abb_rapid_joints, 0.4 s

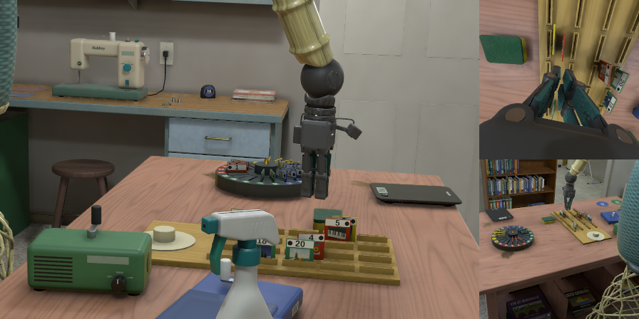R joints 123 27 1 95 -33 -28 49, 735 -449 885, 0 1 -100, -67 -74 -1, 8. Torso joints 759. Base. Camera -16 -1784 1271, 39 90 -21, 92 -39 4
MoveAbsJ [122.6,27.5,0.8,95.4,-32.7,-28.1,48.5], vmax, fine, tool0;
g_MoveTo 8.0;
Set_torso [759.2];
Set_base [0.0,0.0,0.0];

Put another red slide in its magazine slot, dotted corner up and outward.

MoveAbsJ [123.0,38.3,1.9,91.5,-42.2,-33.1,27.2], vmax, fine, tool0;
g_MoveTo 9.0;
